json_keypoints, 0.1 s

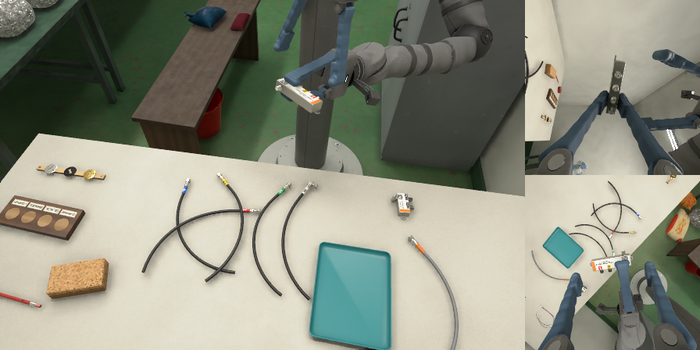R 643 -12 344, 20 -18 -96, -65 -76 1, 124. L 640 -40 281, 73 -63 26, -20 17 97, 16. Camera 1228 13 753, -61 -13 -78, -16 99 -4
{"right": {"points": [619.1, 9.3, 459.4, 690.1, 42.1, 343.5, 596.6, -66.9, 344.4]}, "left": {"points": [551.6, 35.2, 249.6, 635.9, -37.1, 298.5, 643.2, -43.2, 263.3]}}

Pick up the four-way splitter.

{"right": {"points": [613.3, 15.4, 487.1, 687.3, 45.8, 372.3, 587.3, -57.4, 370.5]}, "left": {"points": [557.9, 72.7, 249.7, 648.5, 4.9, 290.8, 652.8, 1.7, 271.1]}}
